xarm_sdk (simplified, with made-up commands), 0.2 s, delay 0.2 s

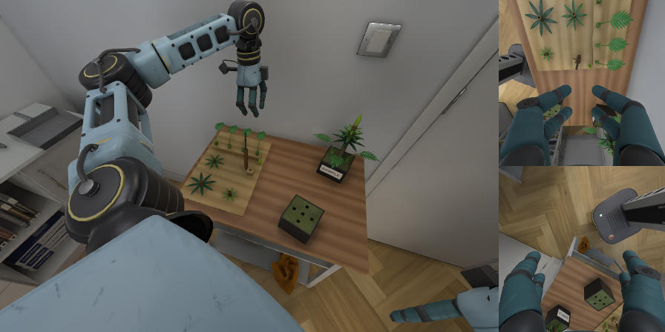R 339 -136 249, 0 0 -100, -87 50 0, 112, tips 19 -66 131, 19 66 131, -19 66 131, -19 -66 131. L 454 439 301, 4 -9 -99, 90 44 0, 27, tips 19 21 130, 19 -22 131, -19 -22 131, -19 22 131. Base. Head 49 50. Camera 104 59 637, 43 49 -76, 75 -66 0
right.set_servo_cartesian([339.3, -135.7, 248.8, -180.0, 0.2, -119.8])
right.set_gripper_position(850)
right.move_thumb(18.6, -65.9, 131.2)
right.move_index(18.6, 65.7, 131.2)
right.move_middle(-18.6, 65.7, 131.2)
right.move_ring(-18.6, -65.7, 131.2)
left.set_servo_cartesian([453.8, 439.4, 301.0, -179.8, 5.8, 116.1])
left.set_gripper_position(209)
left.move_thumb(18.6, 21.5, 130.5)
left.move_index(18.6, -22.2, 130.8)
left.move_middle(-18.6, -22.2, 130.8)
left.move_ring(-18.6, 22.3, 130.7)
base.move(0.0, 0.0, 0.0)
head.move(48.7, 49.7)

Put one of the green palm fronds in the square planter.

right.set_servo_cartesian([339.4, -135.7, 248.7, -180.0, 0.2, -119.9])
left.set_servo_cartesian([432.5, 553.9, 249.5, -180.0, 7.7, 162.3])
left.set_gripper_position(225)
left.move_thumb(18.6, 22.4, 131.3)
left.move_index(18.6, -23.2, 131.5)
left.move_middle(-18.6, -23.2, 131.5)
left.move_ring(-18.6, 23.3, 131.5)
base.move(0.0, 0.2, 0.0)
